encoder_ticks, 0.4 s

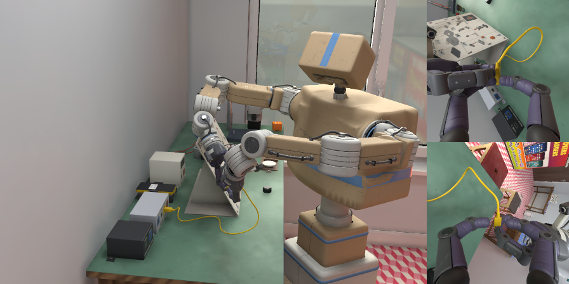R joints 105 23 -100 90 -35 32 77, 417 24 190, -13 75 -65, -9 64 76, 24, tips 0 -21 129, 0 20 129. L joints 104 24 -98 81 -46 41 78, 432 20 186, -19 -71 -68, -11 70 -71, 2, tips 0 9 129, 0 -9 130. Torso joints 400. Base. Camera 986 1202 785, -37 -87 -33, -92 39 1
3240,2307,906,3071,1648,2407,2927,24,0,-21,129,0,20,129,3233,2318,928,2975,1522,2514,2936,2,0,9,129,0,-9,130,400,0,0,2048

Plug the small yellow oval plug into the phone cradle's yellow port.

3229,2295,906,3066,1652,2395,2927,29,0,-23,130,0,22,131,3233,2319,928,2975,1522,2514,2936,0,0,-1,121,0,4,123,400,0,0,2048
